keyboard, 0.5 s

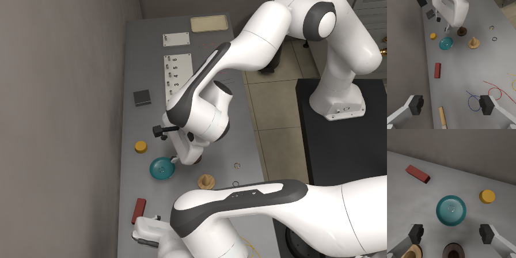R -123 995 601, -62 74 -25, -38 0 93, 80. L -84 872 301, -13 70 70, 94 31 -14, 80. Camera 1944, -4 83 56, 100 4 0

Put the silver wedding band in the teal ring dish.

esc
